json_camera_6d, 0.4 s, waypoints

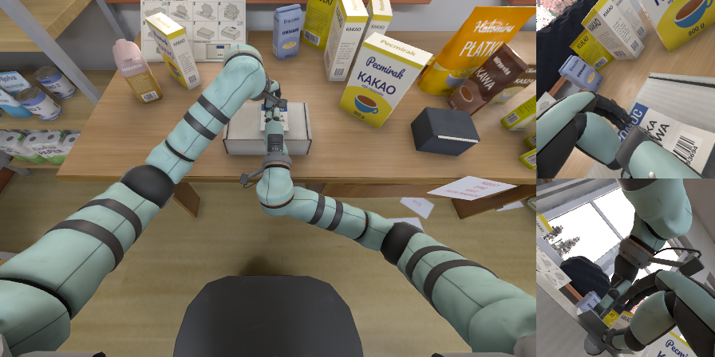R 13 -145 513, 5 -56 83, 0 -83 -56, 37, tips 13 11 104, 18 60 105, 4 61 105. L 11 -195 566, 6 46 89, -35 84 -41, 40, tips 13 -12 105, 18 -65 105, 4 -65 105. Base. Head 0 48. Camera 1251, 0 -47 -88
{"right": {"position": [0.013, -0.145, 0.513], "rotation": [-0.999, -0.027, 0.041, -0.001, -0.829, -0.559], "gripper": 0.037, "thumb": [0.013, 0.011, 0.104], "index": [0.018, 0.060, 0.105], "middle": [0.004, 0.061, 0.105]}, "left": {"position": [0.011, -0.195, 0.566], "rotation": [0.934, 0.290, -0.211, -0.353, 0.841, -0.409], "gripper": 0.040, "thumb": [0.013, -0.012, 0.105], "index": [0.018, -0.065, 0.105], "middle": [0.004, -0.065, 0.105]}, "base": [0.000, 0.000, 0.000], "head": [0.002, 0.839]}

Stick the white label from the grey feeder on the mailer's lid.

{"right": {"position": [0.013, -0.127, 0.501], "rotation": [-0.999, -0.026, 0.040, -0.001, -0.830, -0.558], "gripper": 0.030, "thumb": [0.012, 0.018, 0.104], "index": [0.018, 0.059, 0.105], "middle": [0.004, 0.060, 0.105]}, "left": {"position": [0.011, -0.190, 0.575], "rotation": [0.934, 0.286, -0.215, -0.353, 0.834, -0.424], "gripper": 0.040, "thumb": [0.013, -0.013, 0.104], "index": [0.018, -0.065, 0.106], "middle": [0.004, -0.068, 0.107]}, "base": [0.000, 0.000, 0.000], "head": [0.003, 0.839]}
